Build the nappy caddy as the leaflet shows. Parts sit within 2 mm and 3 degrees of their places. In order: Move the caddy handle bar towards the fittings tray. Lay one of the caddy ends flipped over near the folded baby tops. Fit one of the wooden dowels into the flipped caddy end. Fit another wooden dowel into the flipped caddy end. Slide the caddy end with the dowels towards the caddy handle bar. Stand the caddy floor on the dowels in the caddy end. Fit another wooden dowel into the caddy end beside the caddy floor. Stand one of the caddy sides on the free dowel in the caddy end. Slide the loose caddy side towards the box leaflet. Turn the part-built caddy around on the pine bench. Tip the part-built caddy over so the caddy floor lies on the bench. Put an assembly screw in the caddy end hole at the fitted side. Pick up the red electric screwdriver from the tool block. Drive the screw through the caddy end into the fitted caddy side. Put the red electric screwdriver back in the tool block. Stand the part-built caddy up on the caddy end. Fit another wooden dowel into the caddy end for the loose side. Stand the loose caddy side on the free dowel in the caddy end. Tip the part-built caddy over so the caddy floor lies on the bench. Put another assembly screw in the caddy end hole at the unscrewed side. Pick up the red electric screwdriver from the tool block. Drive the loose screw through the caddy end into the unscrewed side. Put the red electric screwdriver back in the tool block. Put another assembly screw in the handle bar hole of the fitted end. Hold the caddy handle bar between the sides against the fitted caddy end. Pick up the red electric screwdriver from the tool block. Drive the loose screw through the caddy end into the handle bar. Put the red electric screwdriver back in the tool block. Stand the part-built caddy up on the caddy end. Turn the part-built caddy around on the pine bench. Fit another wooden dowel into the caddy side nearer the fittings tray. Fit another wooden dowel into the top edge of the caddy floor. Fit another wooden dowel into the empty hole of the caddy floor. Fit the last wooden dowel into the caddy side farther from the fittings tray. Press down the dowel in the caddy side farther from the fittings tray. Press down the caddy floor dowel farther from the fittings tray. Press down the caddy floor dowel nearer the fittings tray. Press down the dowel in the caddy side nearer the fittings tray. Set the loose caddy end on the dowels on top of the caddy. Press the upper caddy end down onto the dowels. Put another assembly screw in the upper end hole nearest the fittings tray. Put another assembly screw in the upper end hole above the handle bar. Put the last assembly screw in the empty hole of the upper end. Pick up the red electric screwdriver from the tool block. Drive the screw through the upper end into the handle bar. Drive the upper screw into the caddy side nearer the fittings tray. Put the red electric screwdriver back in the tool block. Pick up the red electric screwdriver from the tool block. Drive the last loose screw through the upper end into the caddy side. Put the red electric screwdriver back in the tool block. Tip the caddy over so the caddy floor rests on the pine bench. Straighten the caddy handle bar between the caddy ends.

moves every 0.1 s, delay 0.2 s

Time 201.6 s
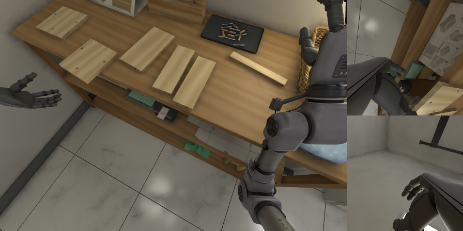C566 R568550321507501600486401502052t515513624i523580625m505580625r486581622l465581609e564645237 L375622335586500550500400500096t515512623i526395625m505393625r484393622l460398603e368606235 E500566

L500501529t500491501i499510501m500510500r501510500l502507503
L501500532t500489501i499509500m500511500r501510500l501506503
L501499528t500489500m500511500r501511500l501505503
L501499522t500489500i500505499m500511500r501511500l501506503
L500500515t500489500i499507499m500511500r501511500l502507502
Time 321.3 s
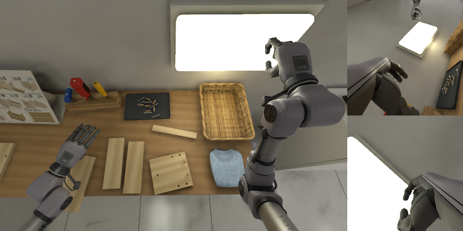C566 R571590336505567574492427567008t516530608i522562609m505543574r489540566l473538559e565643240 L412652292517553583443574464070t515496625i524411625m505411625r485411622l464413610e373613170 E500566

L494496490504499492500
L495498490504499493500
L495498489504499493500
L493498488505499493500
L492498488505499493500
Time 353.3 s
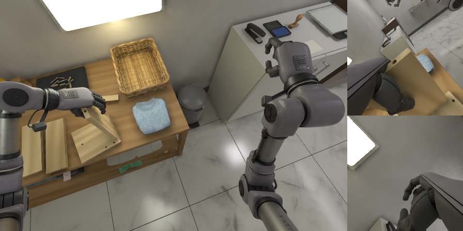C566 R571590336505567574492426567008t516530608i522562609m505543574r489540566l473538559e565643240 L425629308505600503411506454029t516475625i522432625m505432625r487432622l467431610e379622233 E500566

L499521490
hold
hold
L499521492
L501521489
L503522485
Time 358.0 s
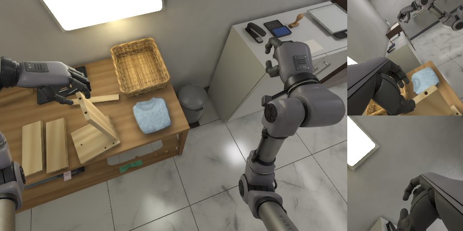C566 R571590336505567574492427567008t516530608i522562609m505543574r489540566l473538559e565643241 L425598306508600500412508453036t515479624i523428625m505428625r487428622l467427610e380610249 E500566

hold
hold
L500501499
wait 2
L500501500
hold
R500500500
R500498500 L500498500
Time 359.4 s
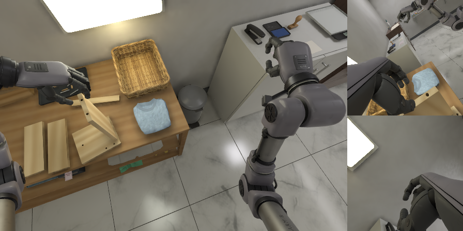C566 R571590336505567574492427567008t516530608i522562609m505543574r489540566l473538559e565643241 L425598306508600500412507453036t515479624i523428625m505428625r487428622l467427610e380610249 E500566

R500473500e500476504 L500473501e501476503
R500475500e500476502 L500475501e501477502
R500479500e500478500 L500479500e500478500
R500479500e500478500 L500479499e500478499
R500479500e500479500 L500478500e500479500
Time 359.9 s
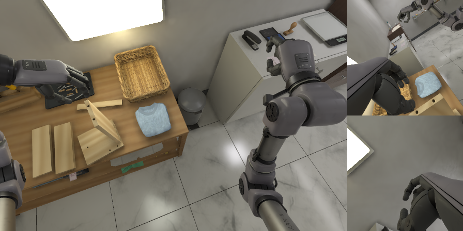C566 R571588336505567574492427567008t516530608i522562609m505543574r489540566l473538559e565642242 L425597306508600500412507453036t515479624i523428625m505428625r487428622l467427610e380610250 E500566

R500479500e500479500 L500478500e500479500
R500480500e500479499 L500480500e500479499
R500479500e500479499 L500480500e500479499
R500477500e500478501 L500478500e500478500
R500478500e500478500 L500478500e500478500
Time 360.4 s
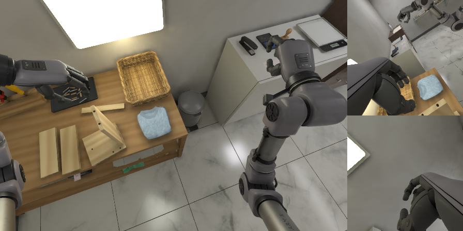C566 R571588336505567574492427567008t516530608i522562609m505543574r489540566l473538559e565642242 L425597306508600500412507453036t515479624i523428625m505428625r487428622l467427610e380610250 E500566

R500478500e500478500 L500477500e500478500
R500479500e500478499 L500479500e500478500
R500478500e500478500 L500479500e500479500
R500479500e500479499 L500479500e500479499
R500480500e500479499 L500479500e500479500
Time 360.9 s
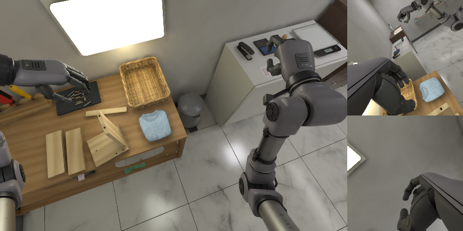C566 R571588336505567574492427567008t516530608i522562609m505543574r489540566l473538559e565642242 L425597306508600500412507453036t515479624i523428625m505428625r487428622l467427610e380610250 E500566

R500479500e500479499 L500479500e500479500
R500480500e500479499 L500480500e500479499
R500479500e500479500 L500479500e500479500
R500479500e500479500 L500479500e500479500
R500479500e500479500 L500479500e500479500
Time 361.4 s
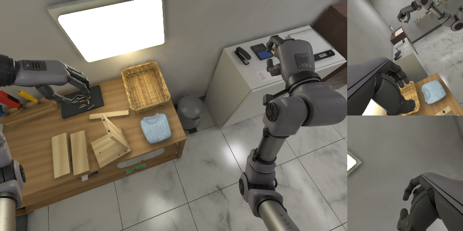C566 R571588336505567574492427567008t516530608i522562609m505543574r489540566l473538559e565642242 L425597306508600500412507453036t515479624i523428625m505428625r487428622l467427610e380610250 E500566

R500479500e500479500 L500479500e500479500
R500480500e500479499 L500479500e500479499
R500483500e500480496 L500483500e499480497
R500487500e500484495 L500488500e499484496
R500492500e500490497 L500492500e499490497
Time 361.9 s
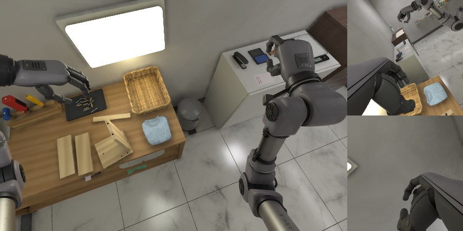C566 R571589336505567574492427567008t516530608i522562609m505543574r489540566l473538559e565643241 L425597306508600500412508453036t515479624i523428625m505428625r487428622l467427610e380610249 E500566

hold
hold
hold
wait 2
B501500504
B503501511
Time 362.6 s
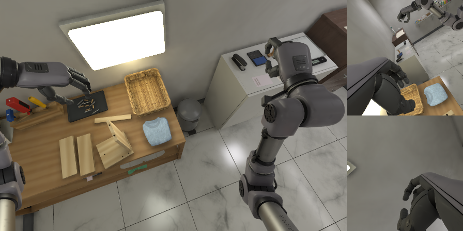C566 R571590336505567574492427567008t516530608i522562609m505543574r489540566l473538559e565643241 L425598306508600500412508453036t515479624i523428625m505428625r487428622l467427610e380610249 E500566

B506502518
B508502524
B509503531
B511504538
B513504545
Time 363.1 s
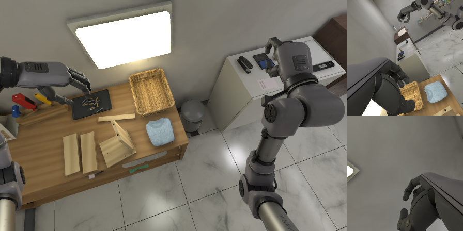C566 R571590336505567574492427567008t516530608i522562609m505543574r489540566l473538559e564643242 L425598306508600500412508453036t515479624i523428625m505428625r487428622l467427610e379610248 E500566

B515504549
B517505555
B519506560
B520507567
B521508571
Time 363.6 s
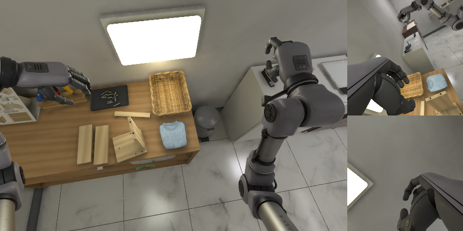C566 R571590336505567574492427568008t516530608i522562609m505543574r489540566l473538559e563643243 L425598306509600500412508453036t515479624i523428625m505428625r487428622l467427610e378610247 E500566

B522508574
B523508578
B524508580
B525509586
B526510587
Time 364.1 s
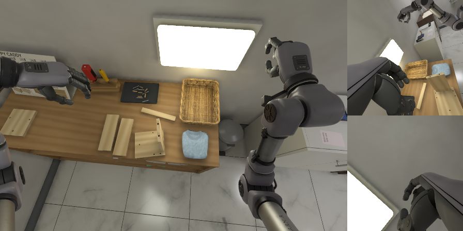C566 R571590336505567574492427568008t516530608i522562609m505543574r489540566l473538559e563643244 L425598306509600500412508453036t515479624i523428625m505428625r487428622l467427610e377610247 E500566

B526510588
B527510590
B527509590
B527510591
L500500500 B527510591
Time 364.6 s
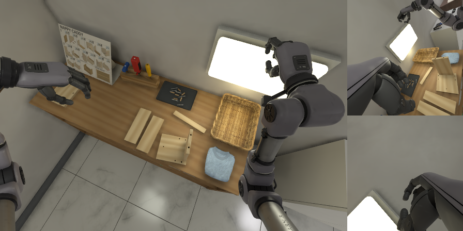C566 R571590336505567574492427568008t516530608i522562609m505543574r489540566l473538559e563643244 L425598306509600500412508453036t515479624i523428625m505428625r487428622l467427610e377610246 E500566

B526510588
B526509588
B525509584
B525509584
B524508580
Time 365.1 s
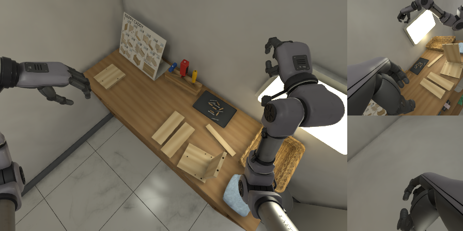C566 R571590336505567574492427568008t516530608i522562609m505543574r489540566l473538559e563643244 L425598306509600500412508453036t515479624i523428625m505428625r487428622l467427610e377610247 E500566

B522508576
B521507573
B520507566
B519506562
B518506558
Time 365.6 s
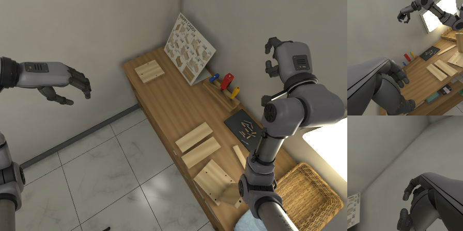C566 R571590336505567574492427568008t516530608i522562609m505543574r489540566l473538559e563643243 L425598306509600500412508453036t515479624i523428625m505428625r487428622l467427610e378610247 E500566

B515505551
B514504546
B512503539
B510503533
B508503527
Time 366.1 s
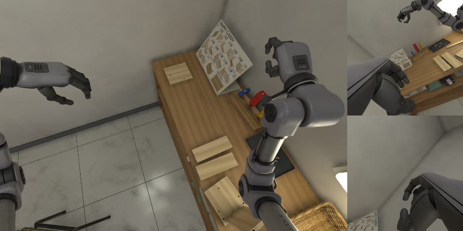C566 R571590336505567574492427568008t516530608i522562609m505543574r489540566l473538559e564643242 L425598306509600500412508453036t515479624i523428625m505428625r487428622l467427610e379610248 E500566

B506502519
B504501512
B501500506
hold
hold
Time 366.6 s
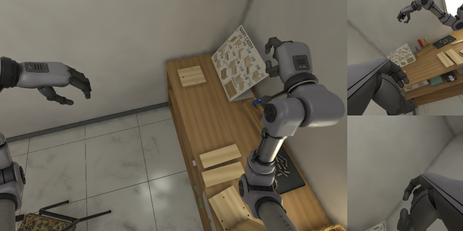C566 R571590336505567574492427567008t516530608i522562609m505543574r489540566l473538559e565643241 L425598306508600500412508453036t515479624i523428625m505428625r487428622l467427610e380610249 E500566

hold
hold
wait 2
Rt500498503i500504505m500500503
Rt499488512i501516514m500504520
Rt499475517i503532516m500525543
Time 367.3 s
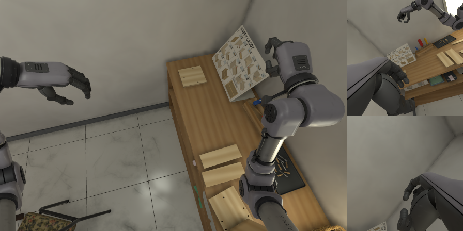C566 R571590336505567574492427567008t516530608i522562610m505543574r489540566l473538559e565643241 L425598306508600500412507453036t515479624i523428625m505428625r487428622l467427610e380610249 E500566

Rt500467513i503537509m500549547
Rt500469504i502524502m500558531
Ri501511498m500538509
Ri500504499m500521500
hold
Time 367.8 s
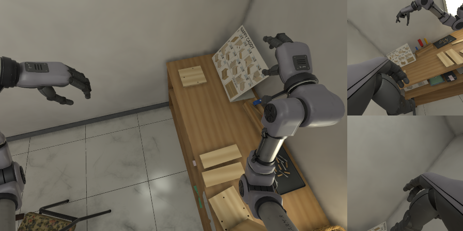C566 R571590336505567574492427567090t515493625i526603625m505594626r489540566l473538559e565643241 L425598306508600500412507453036t515479624i523428625m505428625r487428622l467427610e380610249 E500566

hold
hold
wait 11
R501501499t500502501i500499501 L501502501500500499500
R505508496499502501500t500508502i500496501m500496500 L505513507501502492500
R510517492497505502500t500509501m500495500 L509526514503503483500
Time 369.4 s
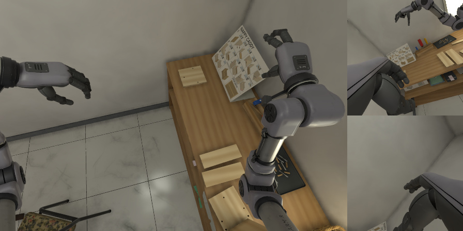C566 R571590336505567574492427567096t515488623i526605625m505607626r489540566l473538559e565643240 L425598306508600500412508453036t515479624i523428625m505428625r487428622l467427610e380610249 E500566

R516526488496507503500t500504501i499494500 L512533520507502477500
R520532485495509504500t500503500m500495500 L512533524512499474500
R522536483494510505500i500496500m500495500 L509527527516495474500
R522536482494510505500i500496500 L504519528518491476500
R522536482495510504500i500495500m500495500 L499510529519486479500
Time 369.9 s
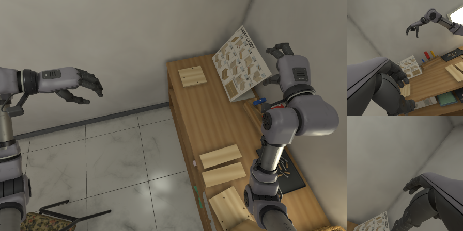C566 R578602330509572569504431572088t515495625i525597625m505600625r489540566l473538559e571647227 L432611316541590511419542458036t515479624i523428625m505428625r487428622l466427610e381622237 E500566

R523536482495511504500t500500499m500495500 L494504530520483481500
R523536483494511505500t500503500i500496500m500495500 L488498529520480484500
R523535484494510505500t500504500i500495500m500495500 L483493529520478486500
R524536483494510504500t500504500i500495500m500495500 L479490527519475488500
R523536482494510504500t500504500i500495500m500495500 L476488524517474490500
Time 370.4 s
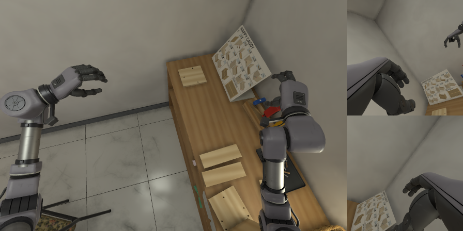C566 R590620321514579559523439576078t515498625i525591625m505593625r489540566l473538559e582648208 L429613332560562551452578461036t515479624i523428625m505428625r487428622l466427610e386632227 E500566

R522536483494510505500t500504500i500495500m500495500 L472486522514473492500
R523536483494511505500t500504500i500495500m500495500 L471486520511472493500
R524536483494511504500t500504500i500495500m500495500 L474488515508475494500
R523537483494510504500t500504500i500495500m500495500 L477490511505479496500
R523536483495510505500t500504500i500495500m500495500 L482492508503483497500
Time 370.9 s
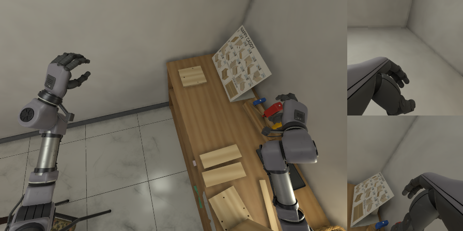C566 R601639311517586548542449575064t515505625i524583625m505585625r489540566l473538559e592643194 L415606345535537586482593467036t515479624i523428625m505428625r487428622l466427610e393638223 E500566

R523535483495510505500t500504500i500495500m500495500 L487493505502487498500
R524536482494511505500t500504500i500495500m500495500 L490494504501489498500
R524536482494511504500t500504500i500495500m500495500 L490495503500490498500
R523537483494510504500t500504500i500495500m500495500 L491495503500490498500
R523536483494510505500t500505500i500495500m500495500 L492497502499491498500
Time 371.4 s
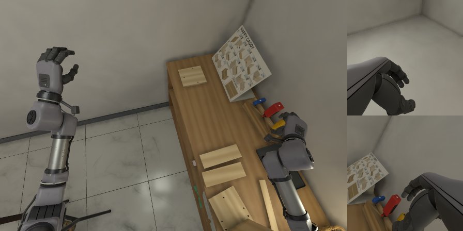C566 R613658301516592537559461571051t515510625i523575625m505578625r489540566l473538559e598638185 L406603349514533593495594467036t515479624i523428625m505428625r487428622l466427610e398641223 E500566

R524536483494510505500t500505500i500495500m500495500 L494498502498492498500
R524536483494510504500t500505500i500495500m500495500 L493498501498492499500
R523537483494510504500t500505500i500495500m500495500 L494498501498492499500
R523536483494511505500t500505500i500495500m500495500 L495498501497492499500
R524536483494511505500t500506500i500495500m500495500 L496498501496493498500
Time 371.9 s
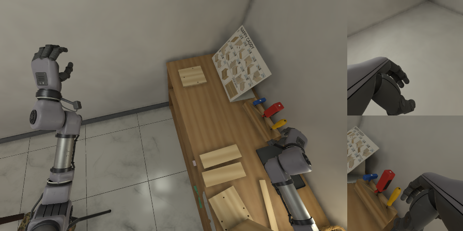C566 R625677292514596525573473562037t515517625i522568625m505570626r489540566l473538559e600636182 L401602350501536593503593464036t515479624i523428625m505428625r487428622l466427610e401642224 E500566

R524535483495510505500t500506500i500495500m500495500 L497498500496494498500
R523536483495510505500t500506500i499495500m500494500 L498498499495494498500
R523537482494510504500t500506500i499495500m500494500 L501498498493493498500
R524535483494510504500t500506500i500495500m500494500 L508496497490494499500
R524535483494510504500t500506500m500495500 L515493495487496500500
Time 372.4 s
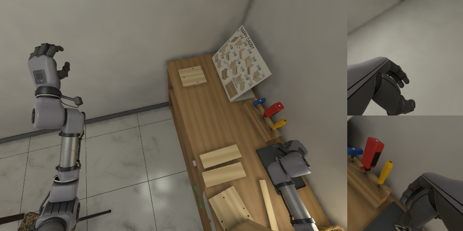C566 R637695282508599513586486549021t515525625i522560626m505562626r489540566l473538559e600637184 L399602350492543590511590458036t515479624i523428625m505428625r487428622l466427610e408644227 E500566

R522533484495510504500t500506500 L525489491485501501500
R520531485495509504500t500506500 L534485488485506503500
R516525488496507503500t500506500 L539482485488511506500
R514521490497506503500t500506498i500497499m500498499 L540480483490514507500
R510515493498504502500t500503500i500501500m500500499 L533482484493513507500
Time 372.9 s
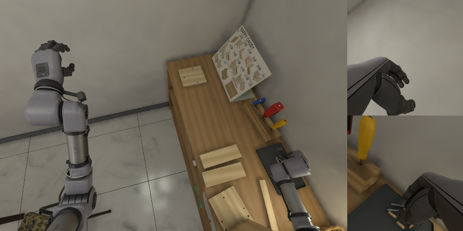C566 R647713274502600503594497535007t515534625i521556625m505556626r489540566l473538559e598639190 L411597345491561578508579439036t515479624i523428625m505428625r487428622l466427610e421645237 E500566

R507510495498503501500i500501500m500501500 L523486488496509506500
R503505497 L513492493498505503500
hold
R500500500
hold
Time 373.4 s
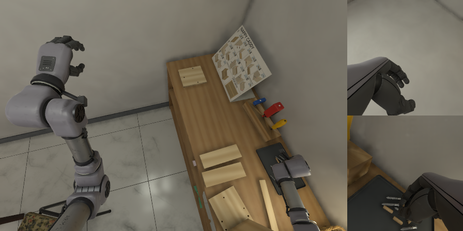C566 R651718271500600500595500530004t515538625i521557625m505556625r489540566l473538559e597640193 L424590338497567574490573433036t515479624i523428625m505428625r487428622l466427610e428643243 E500566

hold
hold
hold
L499499501
hold
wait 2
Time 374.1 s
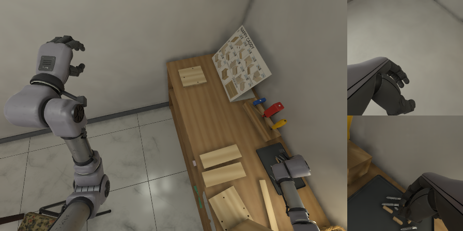C566 R651718271500600500595500530004t515538625i521557625m505557625r489540566l473538559e597640193 L424590339497567574490573433036t515479624i523428625m505428625r487428622l466427610e427643243 E500566

R499507494500501500500
R498514488500502500500
R497520486500503500500
R498522489
R500520495
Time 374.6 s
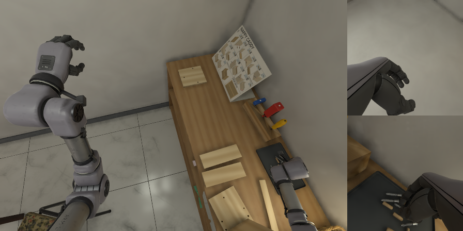C566 R651723267500600500596500528004t515538625i521557625m505557625r489540566l473538559e595641192 L424590339497567574490573433036t515479624i523428625m505428625r487428622l466427610e427643243 E500566

R500515498
R500508500
R500503500
hold
hold
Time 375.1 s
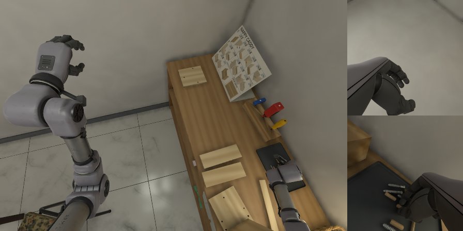C566 R650730266500600500596500527004t515538625i521557625m505557625r489540566l473538559e592643195 L424590339497567574490573433036t515479624i523428625m505428625r487428622l466427610e427643243 E500566

hold
hold
R500500499
hold
hold
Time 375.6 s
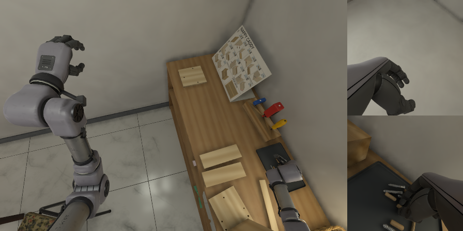C566 R650730266500600500596500527004t515538625i521557625m505557625r489540566l473538559e592643195 L424590339497567574490573433036t515479624i523428625m505428625r487428622l466427610e427643243 E500566

hold
hold
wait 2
R498500499500507500500
R496500499500513500500
R494500500500517500500 L500500500
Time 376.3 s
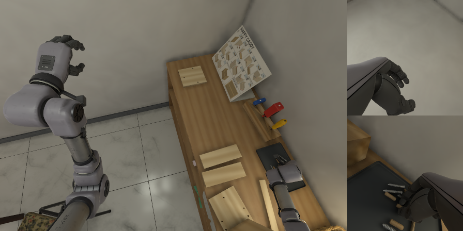C566 R650730265500600500596500526004t515538625i521557625m505557625r489540566l473538559e592643195 L424590339497567574490573433036t515479624i523428625m505428625r487428622l466427610e427643243 E500566

R495500500500517500500
R495500500500517500500
R495500500500517500500
R495500500500515500500
R496499500499513500500
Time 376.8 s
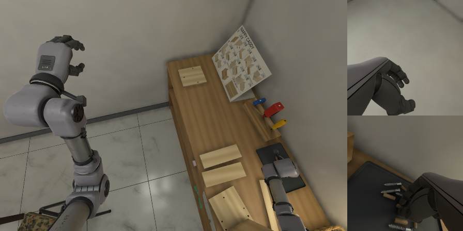C566 R648730265500600501600500497004t515538625i521557625m505557625r489540566l473538559e588645201 L424590339497567574490573433036t515479624i523428625m505428625r487428622l466427610e427643243 E500566

R498496500499508500500
R499492501
R500482500
R500475499
R501480500
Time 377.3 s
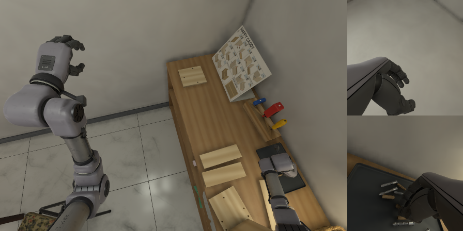C566 R646727265500600500598500482004t515538625i521557625m505557625r489540566l473538559e588645202 L424590339497567574490573433036t515479624i523428625m505428625r487428622l466427610e427643243 E500566

hold
hold
hold
R504501500500494500500
R509503500500488500500
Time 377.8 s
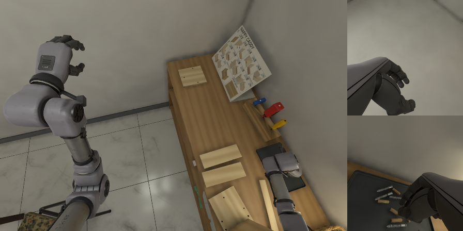C566 R647721265500600500598500482004t515538625i521557625m505557625r489540566l473538559e591644199 L424590339497567574490573433036t515479624i523428625m505428625r487428622l466427610e427643243 E500566

R513504499500484500500
R513504500500483500500
R513504501500482500500
R514504501501482500500
R513507500501483500500
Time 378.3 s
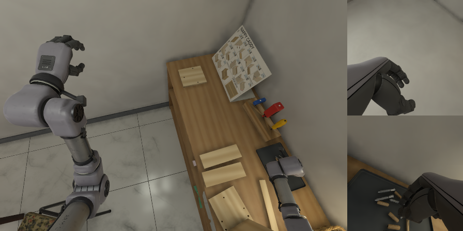C566 R651723265500600500600500505004t515538625i521557625m505557625r489540566l473538559e595642195 L424590339497567574490573433036t515479624i523428625m505428625r487428622l466427610e427643243 E500566

R512510500500485500500
R506514500500490500500
R502516501
R499512500
hold
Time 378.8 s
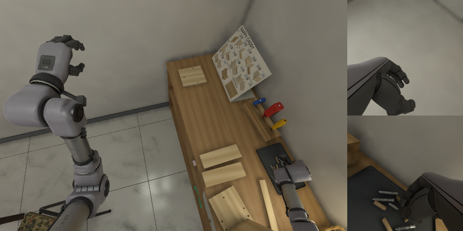C566 R657728265500600500596500529004t515538625i521557625m505557625r489540566l473538559e596641196 L424590339497567574490573433036t515479624i523428625m505428625r487428622l466427610e427643243 E500566

hold
hold
hold
hold
hold
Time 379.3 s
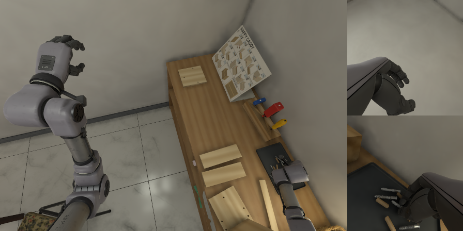C566 R657730265500600500596500529004t515538625i521557625m505557625r489540566l473538559e595642197 L424590339497567574490573433036t515479624i523428625m505428625r487428622l466427610e427643243 E500566

hold
R501499500
R501498500500499500500
R499498500500493500500
R497499499500487500500
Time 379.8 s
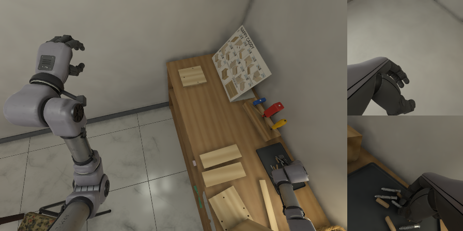C566 R657730265500600500596500529004t515538625i521557625m505557625r489540566l473538559e595642197 L424590339497567574490573433036t515479624i523428625m505428625r487428622l466427610e427643243 E500566

R495500497500484500500
R495500497500484500500
R495500497500484500500
R496501497500483500500
R496501496500484500500i500499500
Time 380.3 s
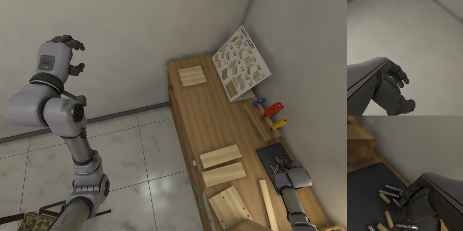C566 R655729265500600500586500551004t515538625i521557625m505557625r489540566l473538559e597640191 L424590339497567574490573433036t515479624i523428625m505428625r487428622l466427610e427643243 E500566

R496501496500487501500
R497497497500492501500
R498492499
R500482500
R501474501
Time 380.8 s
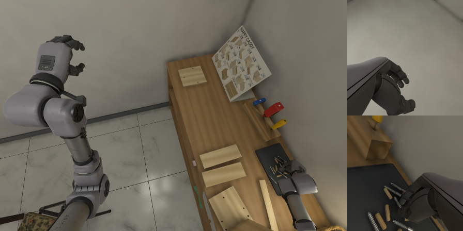C566 R653728263500600500573500568004t515538625i521557626m505557625r489540566l473538559e600637187 L424590339497567574490573433036t515479624i523428625m505428625r487428622l466427610e427643243 E500566

R501480500
hold
R499500500
hold
R500500500500501500500
